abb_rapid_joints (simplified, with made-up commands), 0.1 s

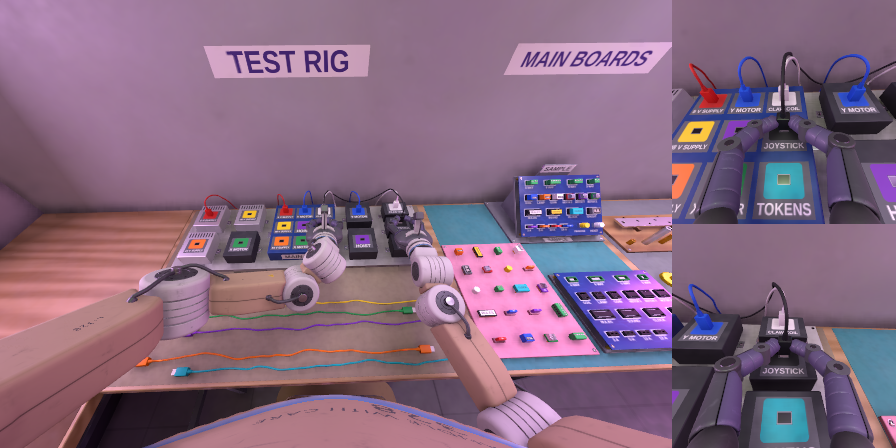R joints 7 0 -21 95 21 -30 87, 562 -200 878, 95 0 -33, 1 -100 1, 9, tips 0 -12 146, 0 14 147. L joints 50 0 -95 73 47 -71 141, 553 36 879, 89 6 -45, 6 -100 -1, 10, tips 0 13 145, 0 -13 146. Torso joints 507. Base. Head 0 48. Camera 99 -1 1374, 67 0 -75, 0 -100 0
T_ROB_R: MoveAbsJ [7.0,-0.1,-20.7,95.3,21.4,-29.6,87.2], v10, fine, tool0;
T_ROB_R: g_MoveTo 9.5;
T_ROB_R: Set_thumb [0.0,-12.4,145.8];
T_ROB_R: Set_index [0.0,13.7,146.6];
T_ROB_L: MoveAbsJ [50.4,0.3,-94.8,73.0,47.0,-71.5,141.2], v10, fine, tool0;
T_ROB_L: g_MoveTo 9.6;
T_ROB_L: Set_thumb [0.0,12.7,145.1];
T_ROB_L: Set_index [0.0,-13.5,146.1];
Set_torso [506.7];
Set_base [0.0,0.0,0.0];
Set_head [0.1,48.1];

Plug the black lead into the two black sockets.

T_ROB_R: MoveAbsJ [7.1,-0.2,-20.5,93.7,21.0,-28.5,87.7], v80, fine, tool0;
T_ROB_R: g_MoveTo 0.4;
T_ROB_R: Set_thumb [0.0,8.7,135.2];
T_ROB_R: Set_index [0.0,-19.8,127.1];
T_ROB_L: MoveAbsJ [49.5,0.1,-94.3,71.7,46.4,-70.2,141.6], v60, fine, tool0;
T_ROB_L: g_MoveTo 0.0;
T_ROB_L: Set_thumb [0.0,-7.3,134.6];
T_ROB_L: Set_index [0.0,17.0,128.6];
Set_base [0.0,-0.1,0.0];
